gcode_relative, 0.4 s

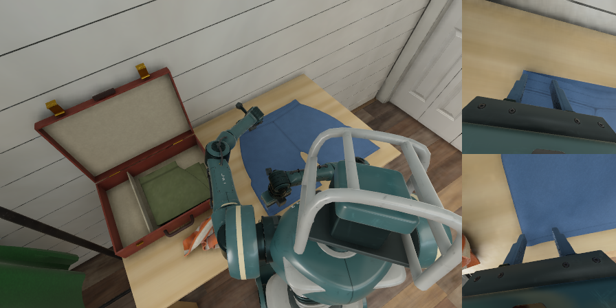R 263 81 39, -1 3 -100, 45 -89 -3, 53. L 689 173 45, 45 23 -86, 45 -89 0, 46. Base. Camera -99 190 1006, 54 5 -84, -5 -99 -9

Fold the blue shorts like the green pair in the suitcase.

T1 G91 G1 X-1.0 Y1.8 Z-13.4 A-1.2 B0.0 C0.0 S45.6
T2 G91 G1 X0.5 Y-0.1 Z-14.3
